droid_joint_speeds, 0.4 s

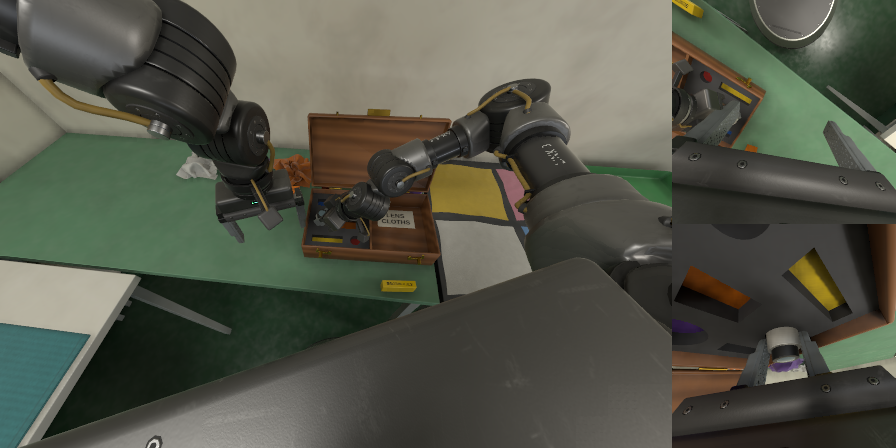R joints 87 33 -116 122 -32 -42 119, 511 -101 69, 51 40 -76, -62 78 0, 39. L joints 138 -3 -125 121 -36 25 -149, 386 29 247, 0 0 -100, 0 100 0, 110. Torso joints 729. Base. Camera 118 -21 613, 54 -17 -83, -29 -96 0

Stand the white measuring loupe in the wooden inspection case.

[0.01, 0.00, 0.00, 0.01, -0.01, 0.00, 0.02, 0.48, 0.00, 0.00, 0.00, 0.00, 0.00, 0.00, 0.00, 0.00, 0.000, 0.000, 0.000, 0.000]
